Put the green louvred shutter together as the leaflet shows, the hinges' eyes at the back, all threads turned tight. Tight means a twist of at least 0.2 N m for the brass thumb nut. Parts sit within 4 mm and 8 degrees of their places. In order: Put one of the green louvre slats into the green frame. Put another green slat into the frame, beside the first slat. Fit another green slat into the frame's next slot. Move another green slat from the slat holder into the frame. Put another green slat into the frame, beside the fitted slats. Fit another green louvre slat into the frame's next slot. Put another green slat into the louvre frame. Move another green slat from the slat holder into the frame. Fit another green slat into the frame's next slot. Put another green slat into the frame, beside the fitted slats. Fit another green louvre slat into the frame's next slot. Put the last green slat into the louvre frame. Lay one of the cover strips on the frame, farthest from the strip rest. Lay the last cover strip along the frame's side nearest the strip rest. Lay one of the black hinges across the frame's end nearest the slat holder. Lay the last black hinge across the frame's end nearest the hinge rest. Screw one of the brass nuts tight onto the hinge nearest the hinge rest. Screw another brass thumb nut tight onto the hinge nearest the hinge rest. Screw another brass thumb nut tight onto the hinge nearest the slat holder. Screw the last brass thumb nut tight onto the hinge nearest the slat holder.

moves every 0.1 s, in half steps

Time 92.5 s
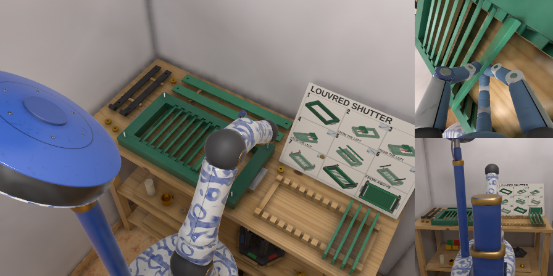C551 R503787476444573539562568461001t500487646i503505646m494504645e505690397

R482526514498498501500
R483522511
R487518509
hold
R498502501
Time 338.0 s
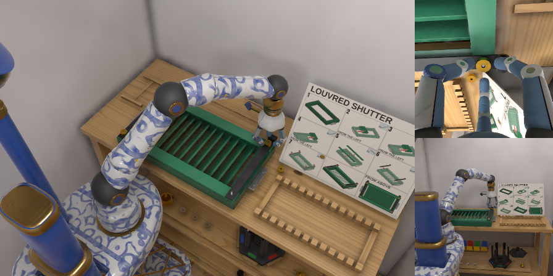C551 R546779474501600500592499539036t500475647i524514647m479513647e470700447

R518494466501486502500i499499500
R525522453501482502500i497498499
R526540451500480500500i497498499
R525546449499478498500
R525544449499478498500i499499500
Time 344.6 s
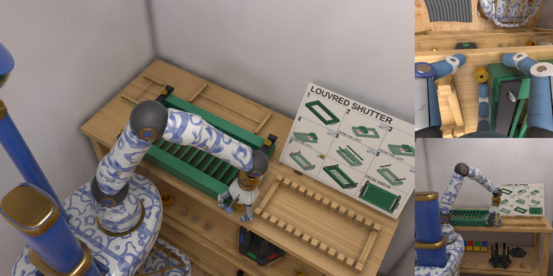C551 R516796417483599502459491591064t500460646i535520646m465520646e460687418

R490504494
R491502491
R494500492
R495500491
R493500490m501501500
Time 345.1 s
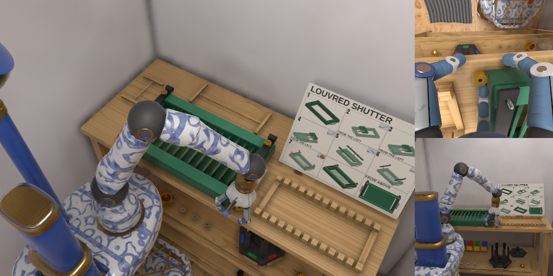C551 R514796415483599502459491591064t500460646i535520646m465520646e459687417

R493500490
R494500492
R496500493499500498500
R504500498499500494500
R510500506500500487500
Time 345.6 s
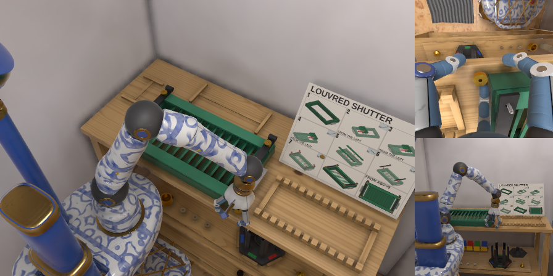C551 R514796414486599501458493591064t500460646i535520646m465521646e457686417

R516500514498500479500
R519502515498500474500
R514502509498500483500
R506500504499500494500
hold
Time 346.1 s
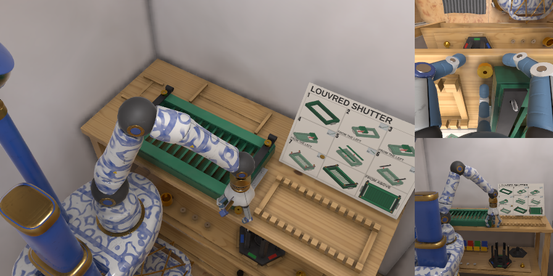C551 R517797416500600500458500591064t500460646i535520646m466521646e453684418

hold
R498500501t500502500i498499500m502498500
R497502499t500508500i493496500m507495500
Rt500511500i490494500m510494500
Rt500511500i490494500m510494500
Rt500511500i490494500m510494500
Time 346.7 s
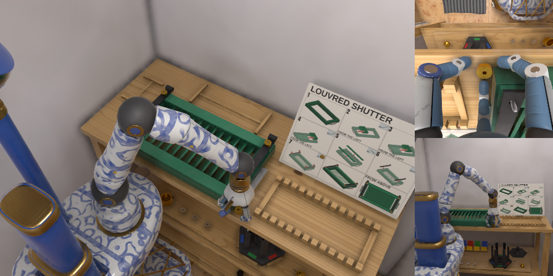C551 R517797416500600500458500591043t500471646i526515646m474515646e453684418

Rt500510500i490494500m510494500
Rt500508497i490494496m510494496
Rt500501500i499499500m501499500
Rt500501500i498499499m502499499
R500496500t500512496i485492493m515492493
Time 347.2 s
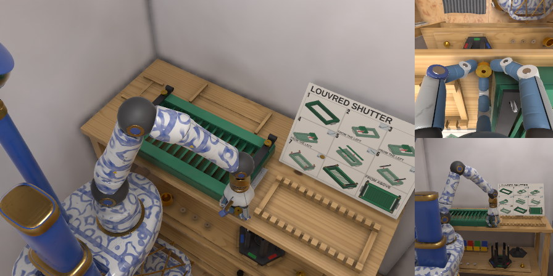C551 R517797416500600500458500591024t500480646i518510646m482510646e453684418

R500476500t500523488i471484481m529484481
R502452499t500526484i468482475m533481474
R501432497t500522487i472485480m529483478
R500424500500496500500t500519489i476487484m526485482
R496428506500478500500t500517491i478489486m524486484
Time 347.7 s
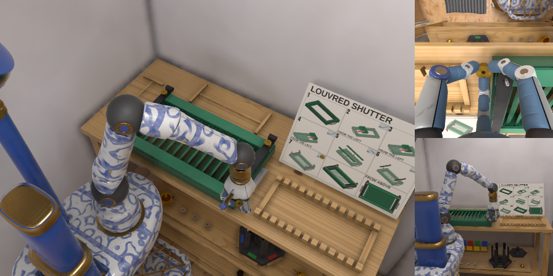C551 R517786416500600500458500591018t500483645i514507644m484509645e446681418

R492442515500458500500t500516492i479489487m523487486
R489466522500440500500t500515492i480490487m522487486
R486486525500428500500i480490488
R487498527498424501500t500514493i481491489m521488487
R487502527498424501500
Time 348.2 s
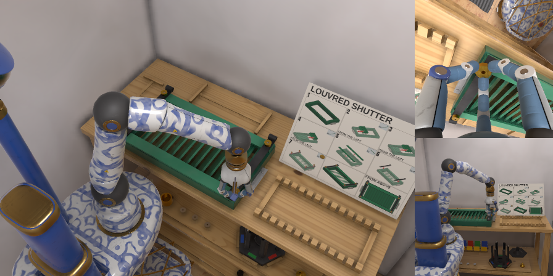C551 R514776421501600500416501555018t500483645i514508645m484509645e439680419

R488510524501432502500
R490514521501444502500i482491490m520489488
R495512512500468500500
hold
Rt500513493i483492490
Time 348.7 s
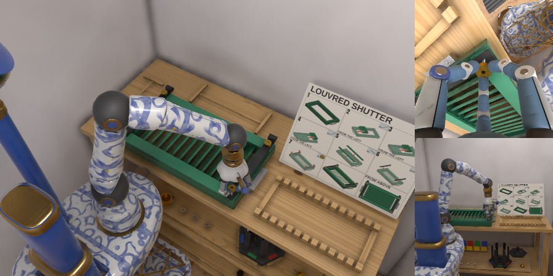C551 R512778426500600500402500517019t500483645i514508645m484509645e439679419

R500498500t500513494m519489489
R500500500500500500500t500512494
R499504498
R499508498
R499508498
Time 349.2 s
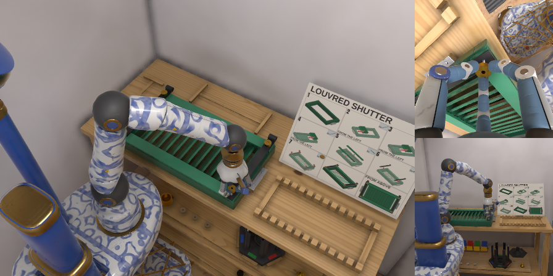C551 R512779425500600500402500517019t500483645i514508645m484508645e439680419

R500508500
R500508500
R500506500i484493491m519490489
R498506501
R500506500
